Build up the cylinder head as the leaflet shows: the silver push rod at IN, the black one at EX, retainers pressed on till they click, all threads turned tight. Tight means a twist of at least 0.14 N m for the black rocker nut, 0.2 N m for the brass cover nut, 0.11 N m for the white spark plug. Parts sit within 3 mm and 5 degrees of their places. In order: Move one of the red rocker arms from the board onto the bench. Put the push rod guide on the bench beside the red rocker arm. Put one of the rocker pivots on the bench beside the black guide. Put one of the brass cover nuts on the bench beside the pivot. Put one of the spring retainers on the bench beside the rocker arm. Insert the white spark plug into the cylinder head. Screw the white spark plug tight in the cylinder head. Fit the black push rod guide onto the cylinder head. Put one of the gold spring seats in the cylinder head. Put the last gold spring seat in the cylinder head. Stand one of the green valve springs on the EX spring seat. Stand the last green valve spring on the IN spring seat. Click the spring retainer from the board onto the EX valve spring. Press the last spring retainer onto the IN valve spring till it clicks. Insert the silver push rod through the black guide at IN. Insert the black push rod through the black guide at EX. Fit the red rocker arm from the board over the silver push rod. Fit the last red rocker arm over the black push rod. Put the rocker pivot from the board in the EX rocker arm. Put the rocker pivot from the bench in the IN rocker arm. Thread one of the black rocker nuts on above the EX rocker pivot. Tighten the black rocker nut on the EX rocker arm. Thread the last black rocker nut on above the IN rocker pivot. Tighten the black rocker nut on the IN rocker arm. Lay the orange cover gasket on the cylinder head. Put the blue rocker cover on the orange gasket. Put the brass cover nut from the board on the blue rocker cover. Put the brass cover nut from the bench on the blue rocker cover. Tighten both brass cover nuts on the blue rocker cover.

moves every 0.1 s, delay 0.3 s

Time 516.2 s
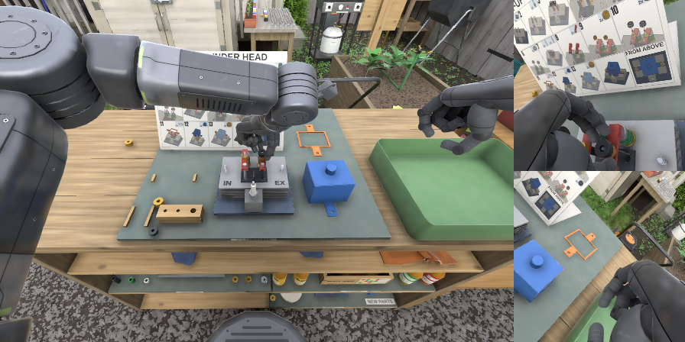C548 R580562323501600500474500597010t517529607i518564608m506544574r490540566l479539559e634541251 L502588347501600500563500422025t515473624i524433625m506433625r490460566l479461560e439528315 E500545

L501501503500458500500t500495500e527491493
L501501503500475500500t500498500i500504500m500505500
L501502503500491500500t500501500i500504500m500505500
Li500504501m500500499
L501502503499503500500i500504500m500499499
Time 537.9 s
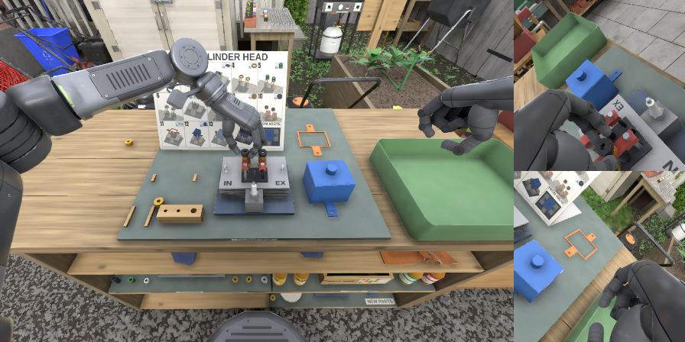C547 R580563323501600500474500596010t517529607i518564608m506544574r490540566l479539559e634541251 L491587347504600495400504499022t516472624i525434625m506435625r490457557l478458551e404542309 E500545

L499500504500464500500r500501505l501500502e502444479
L499500503499466501500l500500502e508448481
L499500502499466501500e509463487
L499501503499465501500r500500501e506484495
L499501504499459501500l501501501e508499504
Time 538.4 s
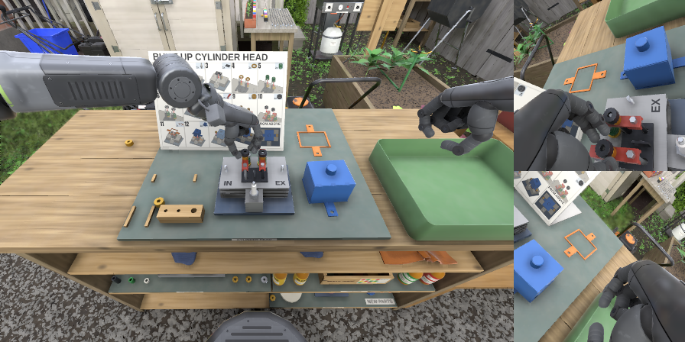C547 R580563324501600500474500597010t517529607i518564608m506544574r490540566l479539559e634541251 L491588347505600498424503435025t515473624i524433625m506433625r490460565l478460558e404522302 E500545

L499501504499451501500e522494508
L500499503499446501500e539480507
L501499502499443502500
L501500502499442502500
L501501502498442502500e556485504
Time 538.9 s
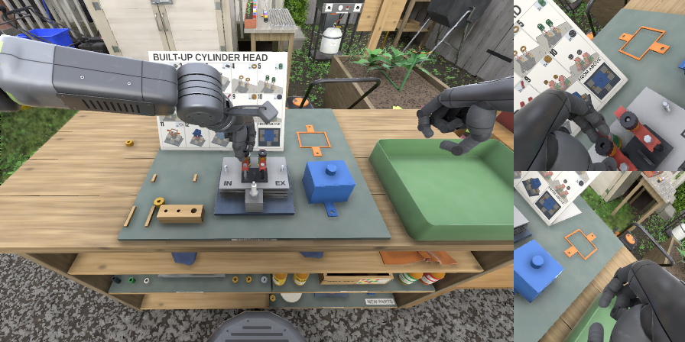C547 R580563324501600500474501596010t517529607i518564608m506544574r490540566l479539559e634541251 L491588347505600499489500401025t515473624i524433625m506433625r490460566l479461560e415520307 E500545

L500501502498441502500
L501501502498442502500i500501500e551492499
L502502502498444502500t500497500i500505500m500504500
L502501502498450501500e530507502
L501502502498467501500i500505500m500504500e513509503
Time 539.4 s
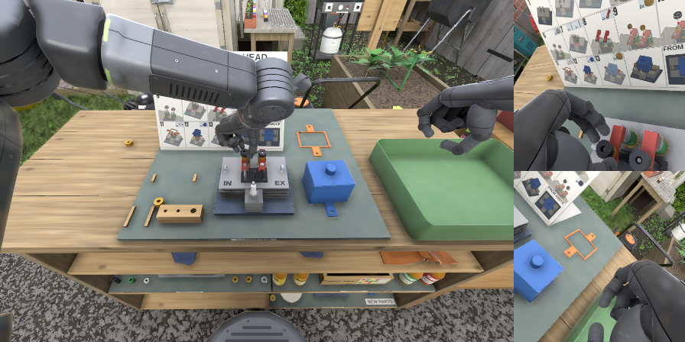C547 R580563324501600500474500597010t517529607i518564608m506544574r490540566l479539559e634541251 L491587347502600501581499442025t515473624i524433625m506433625r490460566l479461560e442519311 E500545

L500502503499486500500t500497500i500505500m500504500
L500502503t500500501i500505500m500505500
Lt500502500i500505500m500499500
L501502502500511500500t500498500i500501500m500501500
L502502502499526500500t501490497i499503498m500504498r500500499l500500499e485475490
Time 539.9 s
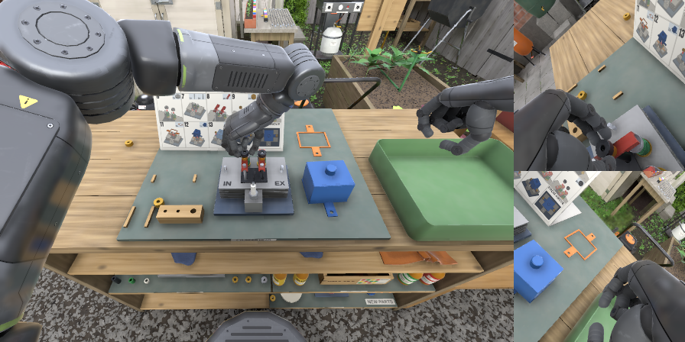C547 R579563324501600500474500597010t517529607i518564608m506544574r490540566l479539559e634541251 L491587347500600500600500499017t515471624i524439626m506438625r490460566l479461560e451525314 E500545

L501502502499540499500t501486496i498506497m500507497r500500497l500500497
L500501502500550499500t500489497i498507497l501500497
L500501502500555499500i498508498r500500497
L500501502500556499500t500487497i499509498m499506498r500500497l501499497
L500501502500555499500t500485496i499509497m499507498
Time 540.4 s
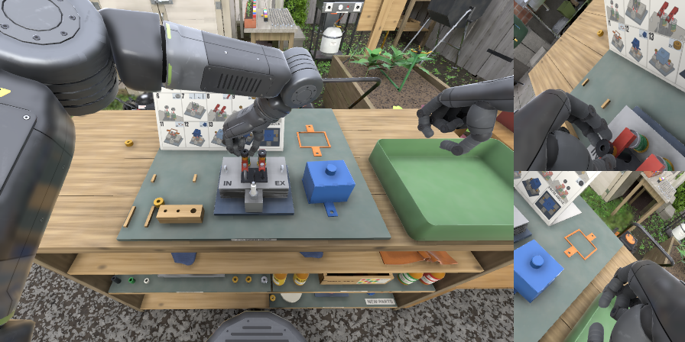C547 R580563323501600500474500596010t517529607i518564608m506544574r490540566l479539559e634541251 L491588347500600500594500466014t516469624i524441625m507439625r490460565l479461559e446521312 E500545

L500501502500556499500t500484495i498509496m499507497r500500497l500500498
L500501502499556500500r499500497l500500498e447501484
L500501502499556500500i498509497l500500498
L500501502500552499500r500499498l500499498e456509484
L499501502500546499500
